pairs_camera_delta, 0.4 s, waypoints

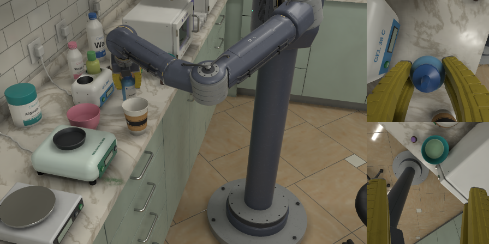R -57 -494 1565, 1 81 58, -37 -53 76, 110. L -203 -142 1490, -4 50 87, 99 -8 9, 45. Camera 852, -1 -81 -58

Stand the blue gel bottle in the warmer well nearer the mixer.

L: position x=-18 y=-86 z=-59 rotation rx=+0.1 ry=+0.0 rz=+0.0 grip=-9
